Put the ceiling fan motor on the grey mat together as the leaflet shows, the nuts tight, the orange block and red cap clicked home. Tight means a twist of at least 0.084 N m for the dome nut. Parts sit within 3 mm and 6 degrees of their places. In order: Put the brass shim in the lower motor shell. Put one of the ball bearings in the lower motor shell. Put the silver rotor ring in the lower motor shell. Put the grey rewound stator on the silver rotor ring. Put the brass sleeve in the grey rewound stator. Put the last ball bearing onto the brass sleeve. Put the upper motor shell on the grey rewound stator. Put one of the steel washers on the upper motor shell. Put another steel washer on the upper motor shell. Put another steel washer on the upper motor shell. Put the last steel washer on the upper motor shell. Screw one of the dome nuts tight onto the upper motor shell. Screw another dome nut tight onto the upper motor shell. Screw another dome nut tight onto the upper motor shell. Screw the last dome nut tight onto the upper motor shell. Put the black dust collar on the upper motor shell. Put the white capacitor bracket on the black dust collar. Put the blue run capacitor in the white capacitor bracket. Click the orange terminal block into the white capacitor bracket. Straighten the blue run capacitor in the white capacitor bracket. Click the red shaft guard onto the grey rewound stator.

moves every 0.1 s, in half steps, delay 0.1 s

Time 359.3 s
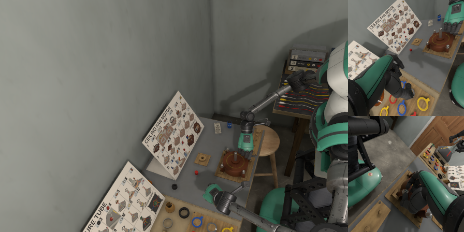C544 R562793461500600500484500401006t518532606i518562608m506544574r490540563l478540558e636726522 L515761384515599509552500415031t516485607i516422608m506456575r490460566l478461559e576682305

Rr500500502
hold
R500500500502502499500t500505500i501495500l500499501
R500500500502504499500
R500500500500504500500i500495500
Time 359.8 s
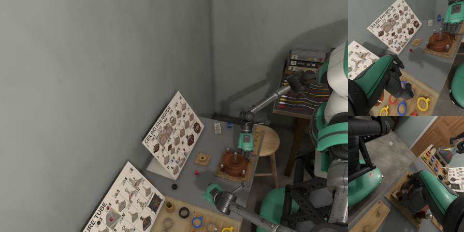C544 R562793461500600500485500401004t518533606i518561608m506543574r490540566l479539559e636726522 L515760384515599509552500415031t516485607i516422608m506456575r490460566l478461559e576682305

R500500500500504500500t500499500i500499500
R500500500500508500500t501508495i502492495m500500499r500500499l500501498
R500500500500514500500t502517490i503484489m500500497r500500497l501500497
R500500500500520500500t503523485i504479484l501500497
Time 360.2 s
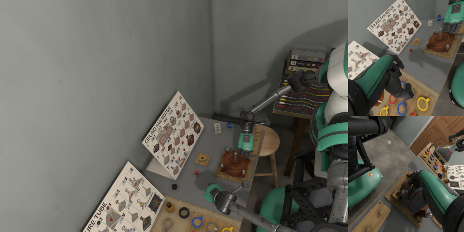C544 R562792461500600500480500402002t518534606i519558608m506543574r490540566l478539560e636726522 L516760384514599509552500415031t516485607i516422608m506456575r490460566l478461559e576682305

R501500502500526500500t503522485m500500497r500500497l501501497
R501500502500532500500t504523485i504478484m500500497r500500497l501500497
R500500500500534500500t504523484m500500497r500500497l500500498
R498500501500528500500m500500497r500500497l500500498
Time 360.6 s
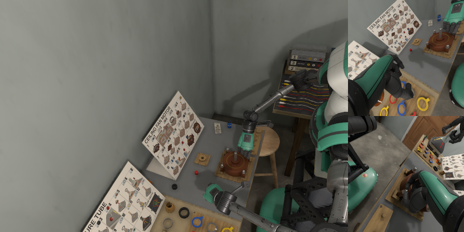C544 R562792461500600500463500407001t517535606i519558608m506544570r490540561l479540556e640726524 L516760384514599509552500415031t516485607i516422608m506456575r490460566l478461559e576682305

R498500501500518500500m500500497r500501497l500500498
R500500500500498500500
Ri505477483m500500497r500501498l500501498
hold
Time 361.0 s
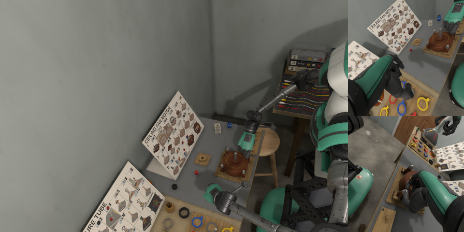C544 R562792461500600500452500412001t516535607i518558609m506544566r491541558l479539553e643726524 L516760384514599509552500415031t516485607i516422608m506456575r490460566l478461559e576682305

hold
Rm500501498r499501499l500501499
Rt504519488i504481487m500501499
R500500500500498500500t501508496i501492496r500501500
R500500500500492500500t500499500i500501500m500499501r501499501l500499501
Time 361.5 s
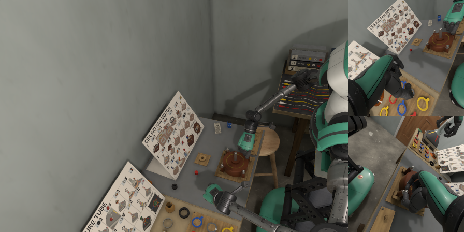C544 R562792461500600500454500411001t516535607i518558609m506545563r490542556l478541551e642726524 L515760384514599509552500415031t516485607i516422608m506456575r490460566l478461559e576682305

R500500500500466500500
R500502500500440500500t500498500i500502500
R499500498498450501500t500497500i500503500
Rt500497500
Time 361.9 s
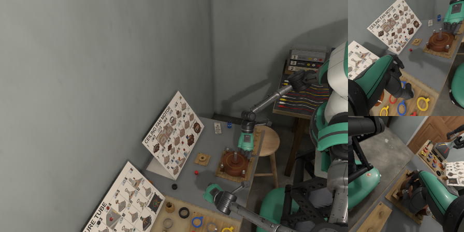C544 R562792461500600500481500402003t516533607i518560609m506544564r491541557l478540552e637726523 L516760384514599509552500415031t516485607i516422608m506456575r490460566l478461559e576682305

hold
Rt501500500m500500505r499499502l500500502
Rt501501500m500500506r499501505l501500503
Ri500500499m500500506r499500505l501499503
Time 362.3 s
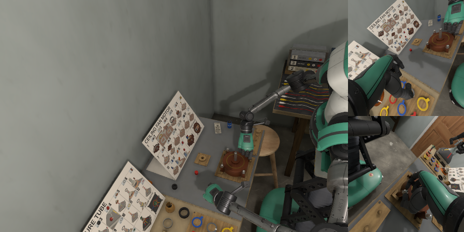C544 R562792461500600500485500401006t517531607i518562609m506543567r490540559l478540553e636726522 L516760384514599509552500415031t516485607i516422608m506456575r490460566l478461559e576682305

Rt500505500i500494499m500500506r500500507l501499506
R500500500502502499500
R502500499502504499500i500495500r500500503
R502500499500504500500t501502498i501497498
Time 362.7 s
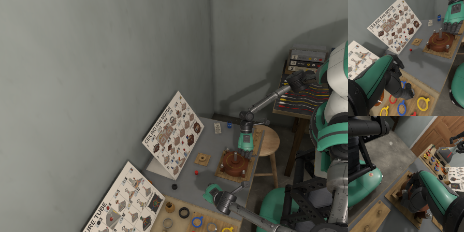C544 R562792461500600500484500401002t517534608i518558609m506543574r490540566l479539560e636726522 L515760384515599509552500415031t516485607i516422608m506456575r490460566l478461559e576682305

R500502500500508500500t502512492i503489492m500500498r500500497l500500498
R500500500500514500500t503520487i504482487m500500497
R503500500500520500500t503523484i503479485m500500497r500500497l501500497
R503500500500526500500t503524484i502478485m500500497r500500497l501501497
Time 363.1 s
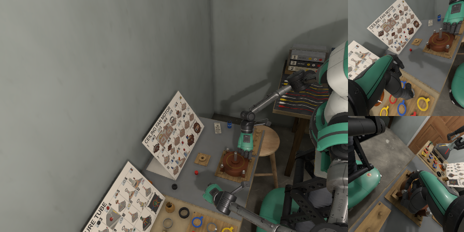C544 R562792461501600500476500403002t517534607i520558608m506543571r490540564l479539558e637726522 L515761384515599509552500415031t516485607i516422608m506456575r490460566l478461559e576682305

R501500502500530500500i504478485m500500497r500500497
R501500502500532500500m500500497r500500497l500500498
R500500503500532500500t506524483m500500497r500500497l500500498
R500500503500532500500
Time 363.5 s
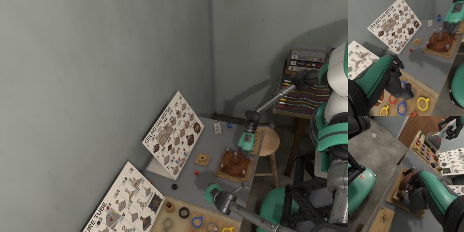C544 R562792461501600500455500411001t514534607i519557608m507543568r490540560l479540555e641726524 L515760384515599509552500415031t516485607i516422608m506456575r490460566l478461559e576682305

R498500504500534500500m500500497r500501497l500501498
R498500504500534500500
R500500500500488500500
Rm500501498r499501499l500501499
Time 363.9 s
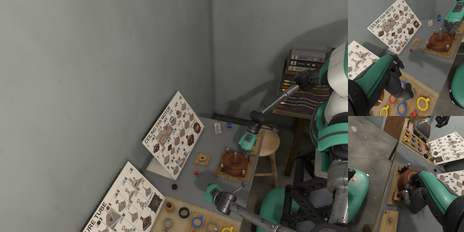C544 R562792461500600499438500422001t513535607i519557608m507543564r490541557l479541552e646727524 L516760384514599509552500415031t516485607i516422608m506456575r490460566l478461559e576682305

hold
hold
Rt508524482m500501500r500501499
Rt504515491i502487492
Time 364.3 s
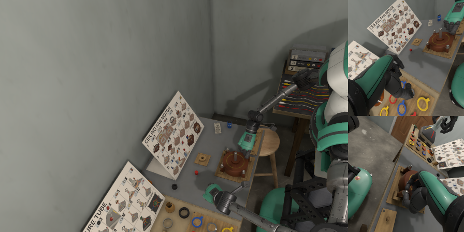C544 R562792461500600500446500416001t514534607i519557609m507544563r490542557l478542552e644726524 L515760384515599509552500415031t516485607i516422608m506456575r490460566l478461559e576682305

R500500500500498500500t500501499i500498499m500499500r500499500
R502500499500486500500t499499500i499501500m500499500r500499500
R503500497500466500500t499498500i499502500
R502500499500452500500t500497500i499503500
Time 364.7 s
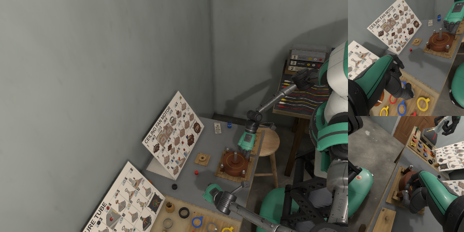C544 R562792461501600500453500412002t514534607i519558608m507544563r490541556l478542551e643726524 L515760384515599509552500415031t516485607i516422608m506456575r490460566l478461559e576682305

R499500498498448501500t500497500i499503500
R499500498498456501500t503501499i500494499m500500511r500499510l501497508
Rt503501499i500494499
R500498500500504500500i500494500
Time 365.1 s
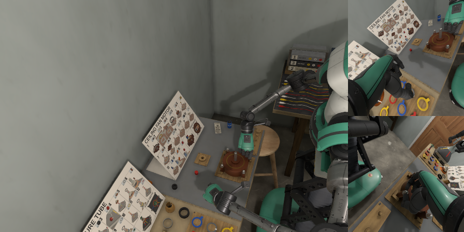C544 R562792461500600499484499401003t516532607i519557608m507543569r490540562l479539556e636726522 L515761384515599509552500415031t516485607i516422608m506456575r490460566l478461559e576682305

R501500502502528499500t501503498i500498498
R501500502502552499500t501508497i501494496m500500499r500500498l500501499
R501500504502576499500t501512494i502490493m500500497r500500497l501500497
R501500502500592500500t501513493i502488492r500500497l501500497e567520497
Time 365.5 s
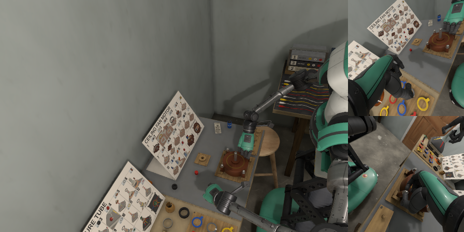C544 R562792461501600500458500409002t517533607i518557608m507544573r490540565l479539559e640726524 L515760384515599509552500415031t516485607i516422608m506456575r490460566l478461559e576682305

R501500502500598500500i503487492m500500497r500500497l501500497e576544473
R503500500502602499500m500500497r500500497
R503498500502608499500t504512494m500500497r500500497l500500498
R498498507503612500500i502487492m500500497r500500497l500500498
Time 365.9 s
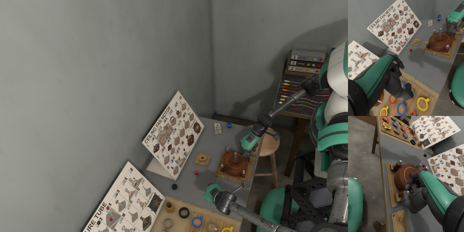C544 R563793460502600499408501460000t516536605i518556608m507544569r490540561l479539555e654733519 L516761384515599509552500415031t516485607i516422608m506456575r490460566l478461559e576683305

R499498511503614500500t502509495m500500497l500501498
R502500512504614499500t500506498i502490495m500500497r500501497l500501498
R504502512504612499500m500500497
R504502512504590499500e485528407
